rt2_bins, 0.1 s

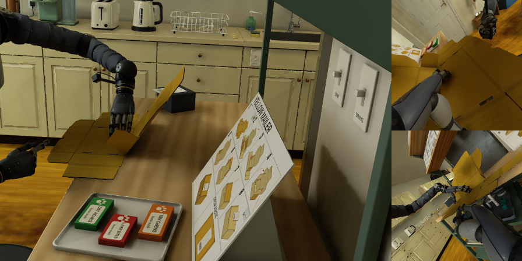R 248 -66 847, -8 100 -4, 98 9 19, 0, tips 33 78 94, 29 110 121, 6 40 64, -10 38 59, -22 37 54. L 502 72 857, 2 0 -100, -1 100 0, 96, tips 16 37 106, 21 -130 107, 5 -133 106, -13 -131 104, -31 -124 85. Base. Camera 752 -1356 1425, 1 94 -35, 100 1 5

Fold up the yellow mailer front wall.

0 132 131 119 132 133 125 255 128 128 128 128 128 128 128 128 128 128 128 128 128 128 128 128 128 128 128 128 128 0 128 128 128 128 128 128 127 129 129 128 128 128 128 128 128 128 128 128
